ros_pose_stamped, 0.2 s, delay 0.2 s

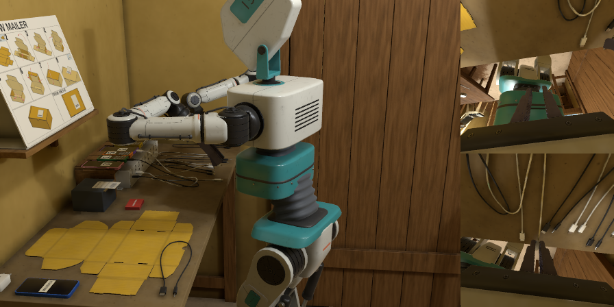R 380 -136 60, -31 -15 -94, 42 -91 0, 11. L 240 39 149, -58 -29 -76, 45 -90 0, 28. Base. Camera -717 1406 703, 53 -79 -31, -83 -55 -2
right_pose: {position: {x: 0.3803, y: -0.1363, z: 0.0601}, orientation: {x: 0.962, y: 0.210, z: -0.170, w: 0.038}}
right_gripper: {position: 0.0107}
left_pose: {position: {x: 0.2398, y: 0.0394, z: 0.1487}, orientation: {x: 0.913, y: 0.215, z: -0.337, w: 0.079}}
left_gripper: {position: 0.0277}
base: {forward: 0.0000, left: 0.0000, turn_left: 0.000}

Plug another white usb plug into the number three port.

right_pose: {position: {x: 0.4367, y: -0.1985, z: 0.0697}, orientation: {x: 0.975, y: 0.135, z: -0.173, w: 0.023}}
right_gripper: {position: 0.0000}
left_pose: {position: {x: 0.3013, y: -0.0303, z: 0.1320}, orientation: {x: 0.914, y: 0.216, z: -0.334, w: 0.081}}
base: {forward: 0.0002, left: 0.0001, turn_left: 0.000}
